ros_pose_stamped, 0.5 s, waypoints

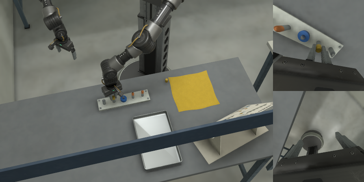R 504 -274 172, 0 0 -100, 0 -100 0, 110. L 575 104 65, 0 0 -100, 86 -50 0, 19. Base. Camera 1358 783 1690, -46 -30 -84, -51 86 -3
right_pose: {position: {x: 0.5042, y: -0.2744, z: 0.1723}, orientation: {x: -1.000, y: 0.000, z: 0.000, w: 0.000}}
right_gripper: {position: 0.1100}
left_pose: {position: {x: 0.5748, y: 0.1037, z: 0.0649}, orientation: {x: -0.867, y: -0.499, z: 0.000, w: 0.000}}
left_gripper: {position: 0.0186}
base: {forward: 0.0000, left: 0.0000, turn_left: 0.000}

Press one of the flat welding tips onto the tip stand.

right_pose: {position: {x: 0.5038, y: -0.2746, z: 0.1723}, orientation: {x: -1.000, y: 0.000, z: -0.001, w: 0.000}}
left_pose: {position: {x: 0.5742, y: 0.1030, z: 0.0647}, orientation: {x: -0.866, y: -0.500, z: 0.000, w: 0.001}}
left_gripper: {position: 0.0356}
base: {forward: 0.0003, left: 0.0000, turn_left: -0.001}
